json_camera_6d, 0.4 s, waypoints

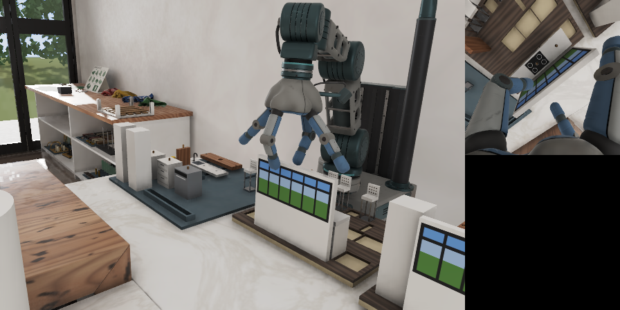R 109 8 750, -8 97 23, -73 10 -68, 51, tips 0 -36 157, 124 0 138, 0 34 158, -124 0 138. Base. Camera 404, 3 -96 -28
{"arm": {"position": [0.109, 0.008, 0.750], "rotation": [0.684, 0.220, -0.696, -0.725, 0.101, -0.681], "gripper": 0.051, "thumb": [0.000, -0.036, 0.157], "index": [0.124, 0.000, 0.138], "middle": [0.000, 0.034, 0.158], "ring": [-0.124, 0.000, 0.138]}, "base": [0.000, 0.000, 0.000]}

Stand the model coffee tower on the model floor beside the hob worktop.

{"arm": {"position": [0.005, -0.044, 0.848], "rotation": [0.931, 0.176, -0.321, -0.343, 0.116, -0.932], "gripper": 0.058, "thumb": [0.000, -0.039, 0.157], "index": [0.125, 0.000, 0.137], "middle": [0.000, 0.039, 0.157], "ring": [-0.124, 0.000, 0.138]}, "base": [0.000, 0.000, 0.000]}
